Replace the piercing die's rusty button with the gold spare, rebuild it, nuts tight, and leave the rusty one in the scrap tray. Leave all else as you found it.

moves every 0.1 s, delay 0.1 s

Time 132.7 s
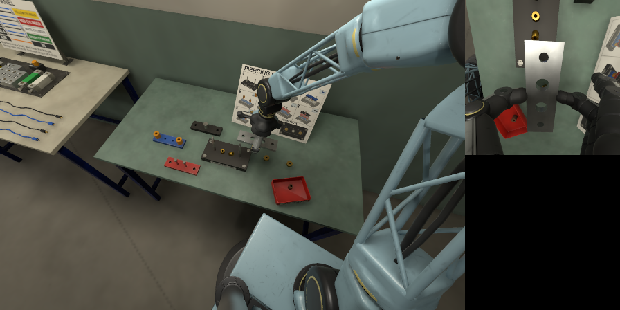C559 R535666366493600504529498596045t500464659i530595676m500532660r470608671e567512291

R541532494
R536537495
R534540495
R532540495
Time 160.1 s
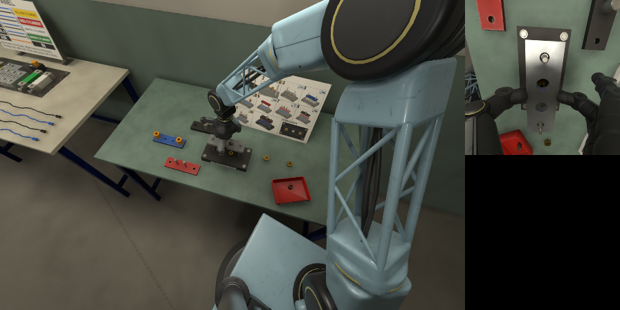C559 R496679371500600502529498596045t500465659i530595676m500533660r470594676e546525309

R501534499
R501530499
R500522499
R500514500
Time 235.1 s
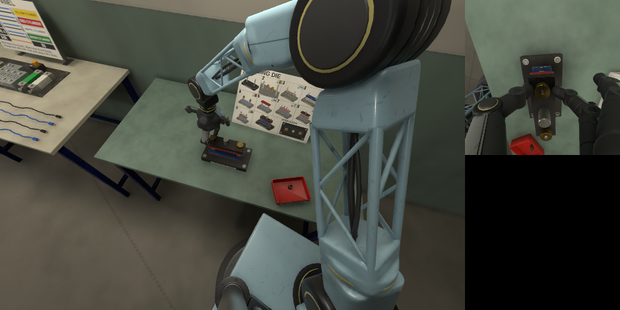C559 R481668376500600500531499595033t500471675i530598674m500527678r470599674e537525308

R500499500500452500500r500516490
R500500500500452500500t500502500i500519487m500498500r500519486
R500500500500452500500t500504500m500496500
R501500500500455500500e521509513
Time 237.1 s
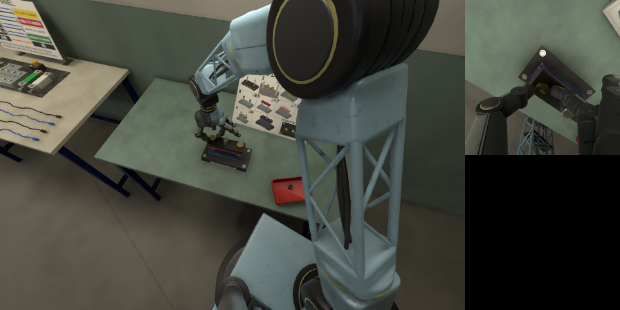C559 R480668376500600500594500535027t500474676i530610669m500524678r470613667e530524303

R501500500500452500500t500497500m500501500
R500500500500451500500t500496500m500502500
R500500499500451500500
R501500500500451500500i500505496m500502500r500504497
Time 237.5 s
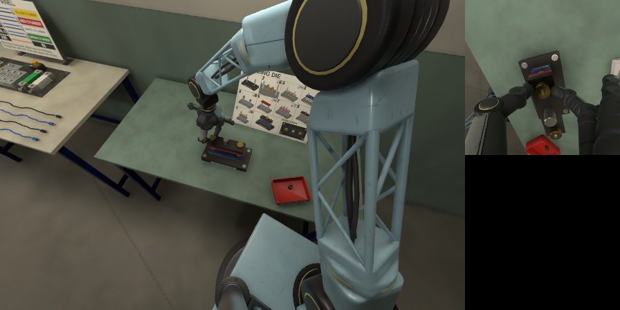C559 R480668376500600500540500592032t500470676i530610669m500526678r470613667e537525308

R501499500500451500500i500510493m500502500r500508494
R500499500500452500500i500511492m500502500r500509493
R500500500500452501500t500503500i500511491m500498500r500508493
R500500500500452500500t500505500m500496500e522509514
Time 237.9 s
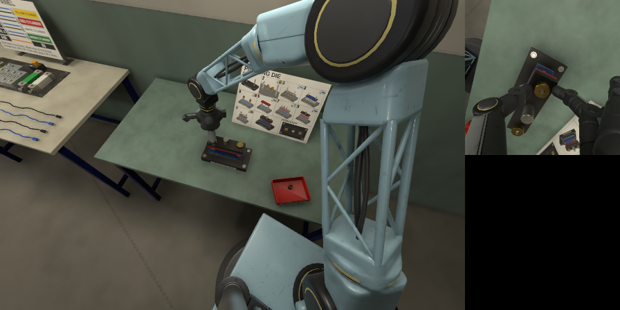C559 R480668376500600500469500595034t500470676i530622660m500527678r470622660e545527312

R501500500500455500500t500505500i500503497
R501500500500472500500t500505500m500496500
R500500500499494500500t500501500m500499500
R500500500499519500500t500504498i500500499m500493498r500502498
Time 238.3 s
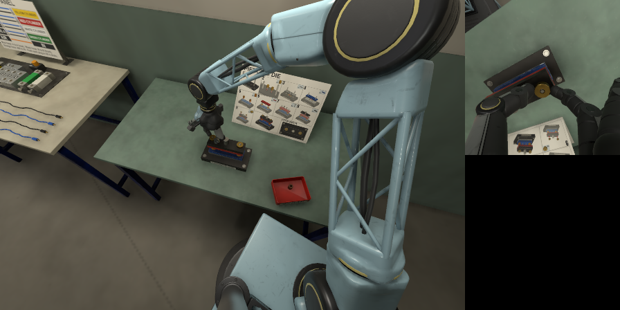C559 R481668376500600500433500574026t500474676i530622660m500524678r470621660e550530316

R500500500500539500500t500509496i500497502m500487495r500498502
R500499499500548500500t500511496i500494505m500484494r500494505
R500499499500549500500i500494505r500492506
R500499500500549500500t500511497i500495503m500484495r500492506
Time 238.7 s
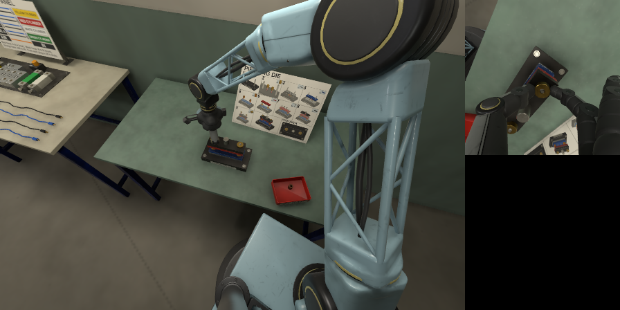C559 R481668376500600500491500600024t500475675i530614666m500522677r470616665e543527311

R499499500500549500500i500496503r500494504
R499499500500548500500i500496502r500494504
R499499500500548500500i500494504r500494504
R499499500500548500500t500509497i500497502m500487495
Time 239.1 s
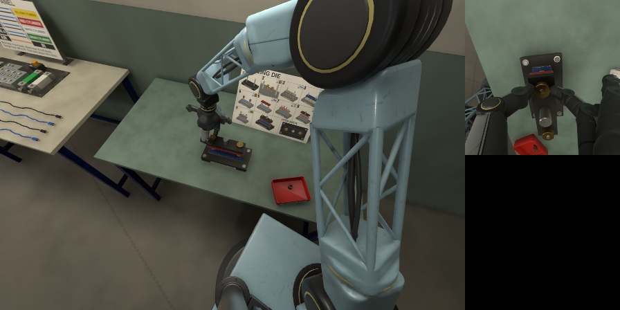C559 R481668376500600500552501586023t500475676i530609670m500522677r470609670e537525307

R499499500500548499500t500504499i500501499m500494498r500500499
R500500501500549499500t500499500i500504498m500499500r500504498e484498491
R500500501501538500500m500501500
R500500501501518500500t500499500
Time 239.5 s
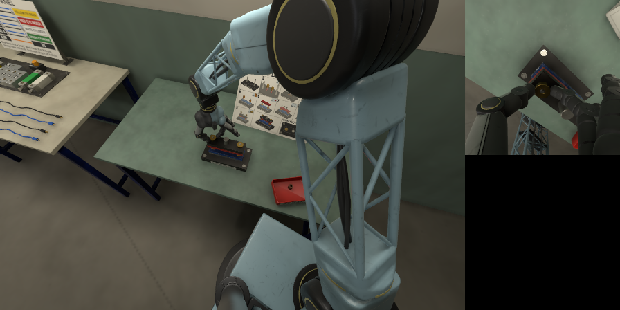C559 R481668376500600500597500526027t500473676i530610669m500524678r470610669e529524302

R500500500500504500500t500499500
Rt500498500m500501500
Rt500496499m500503499
hold
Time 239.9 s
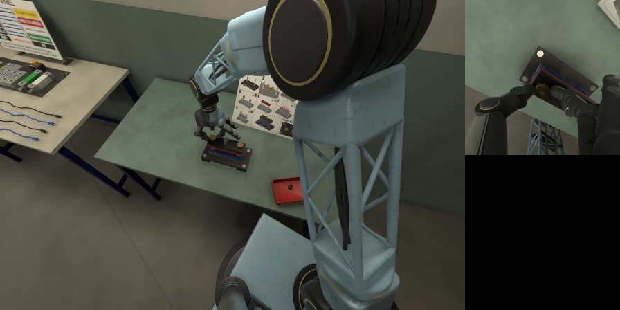C559 R481668376500600500597500522030t500472676i530610669m500525678r470610669e528524302

R500500500500496500500t500498500i500504497m500502500r500504497
R500500500500480500500i500509493m500501501r500509493
R500500499500462500500i500509493m500501501r500509493
R500500499500453500500i500509492r500509492
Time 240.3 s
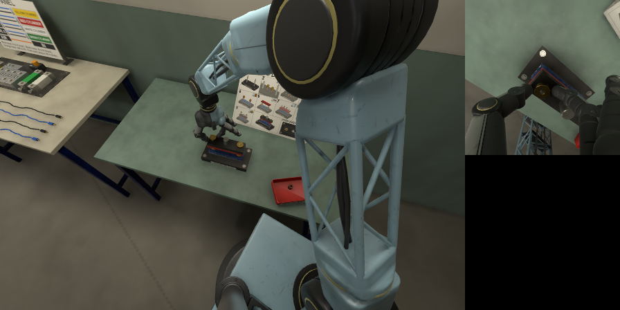C559 R480668376500600500587500549035t500469676i530617663m500528678r470617663e531524304

R501499500500451500500i500507494r500507494
R501499500500451500500
R500500500500452500500
R500500500500452501500r500501499
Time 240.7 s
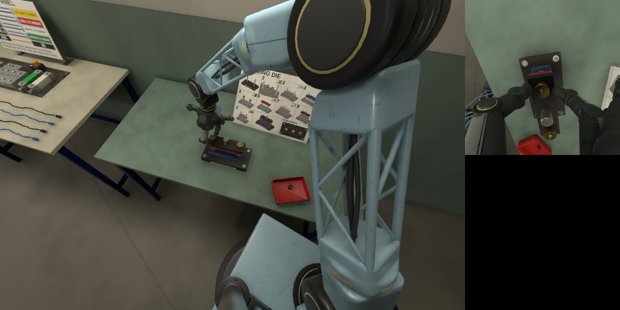C559 R481668376500600500540500592035t500469676i530624657m500528678r470624658e536525307

R500499500500452501500
R501499500500452500500m500499500e521506513
R500500499500452500500t500504500m500495500
R500500500500452500500
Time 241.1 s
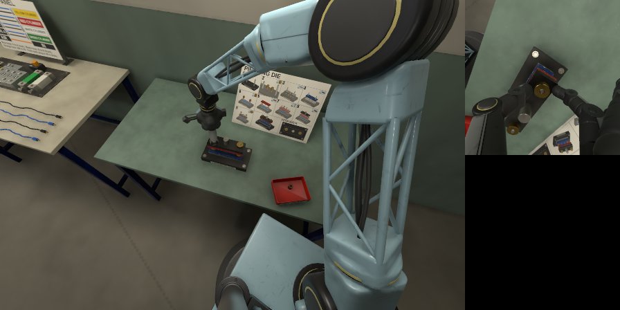C559 R480668376500600500469500595035t500470676i530624657m500528678r470624657e544527312

R501500500500462500500t500504500m500495500
R500500500500482500500t500504500m500496500
R500500500500507500500t500504500m500499500
R500500499499531500500t500503499i500499501m500494498r500499501
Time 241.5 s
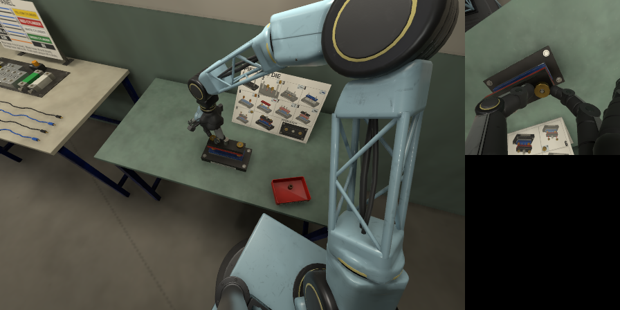C559 R480668376500600500433500574026t500474676i530624657m500523678r470624657e550529315

R500500499499544500500t500507497i500495504m500487495r500493506
R500500500500548500500t500510496i500493506m500481493
R500500500500549500500i500493506r500492506
R500499500500549500500t500511497i500492506r500492506
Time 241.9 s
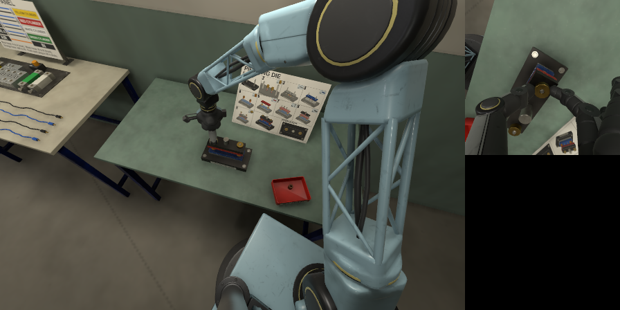C559 R481668376500600500490500600023t500475675i530619662m500522678r470619662e544527312

R500499500500549500500i500492506r500492506e484496489
R500499499500548500500i500492506r500492505
R500499500500548499500i500492505r500492505
R499500500500548499500t500506498i500496502m500490497r500497502
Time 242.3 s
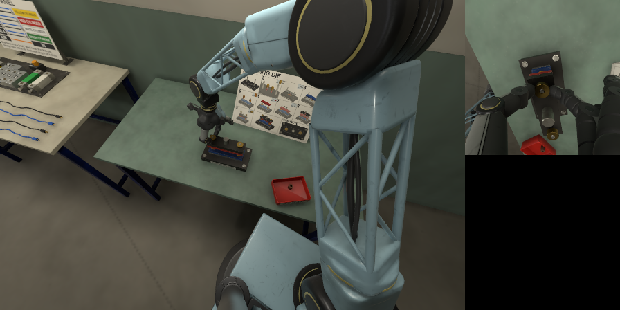C559 R481668376500600499566501575023t500475676i530609669m500521678r470608669e534525306

R499500500500548500500t500501500i500503498m500498500r500504498
R500499500501542500500t500499500i500506496m500500499r500506497
R500500500501508499500t500499500m500500499
R500500500500472500500t500499499m500500499r500501499
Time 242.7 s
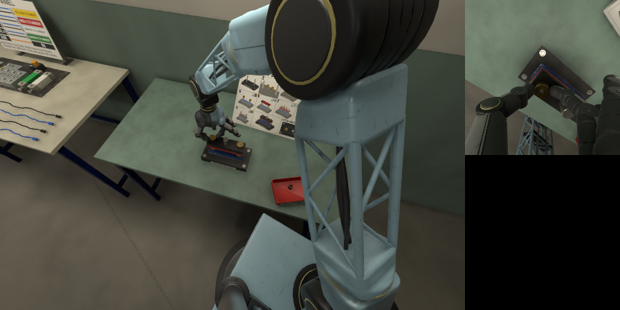C559 R481668376500600500595500531027t500473676i530611668m500523678r470612667e529524302

R501500501500454500500t500498500i500501499m500499500r500501499
R501500500500451500500t500496500m500502500r500503498e521503513
R500500499500451500500t500496500r500503498
R501500500500451500500t500498500m500502500r500503497
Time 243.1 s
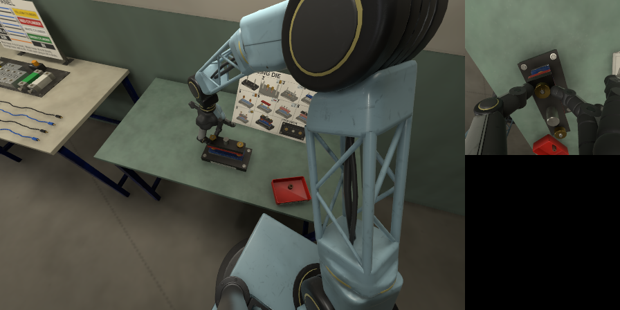C559 R481668376500600500548500587032t500470676i530612667m500525678r470612668e537525307

R500499500500451500500i500505497m500503500r500505496
R499499499500452501500i500508494
R500500500500452501500i500511491m500499500r500514488
R501500500500452500500t500504500m500495500
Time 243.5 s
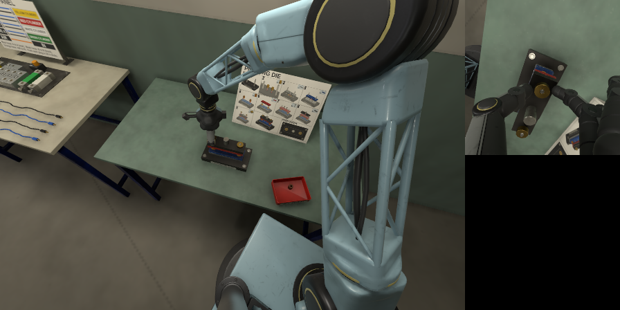C559 R480668376500600501478499597035t500470676i530620661m500528678r470614666e544527312

R500500500500452500500
R500500500500463500500t500504500m500495500
R501500500500482500500t500504500
R500500500499506500500t500504500m500501500r500506495
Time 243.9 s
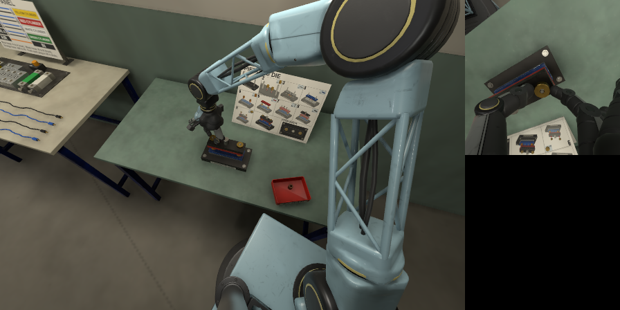C559 R480668376500600501432500574027t500473676i530624657m500523678r470619662e549529315

R500500499499530500500t500503499i500499501m500494498r500505496
R500500499500545500500t500507498i500494505m500487496r500500499e485494491
R499500499500549500500t500510496i500493506m500481493r500494505
R500500500500549500500i500492506r500492506
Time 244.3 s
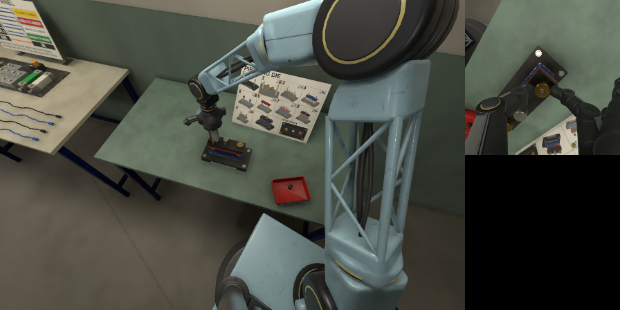C559 R481668376500600500472500596024t500474676i530621660m500522678r470621660e546528313

R500499500500549500500t500511497i500492506m500482494r500492506
R499499499500549500500i500492506r500492506
R499500500500548500500i500492505r500492505
R499500500500548499500i500492505r500492505
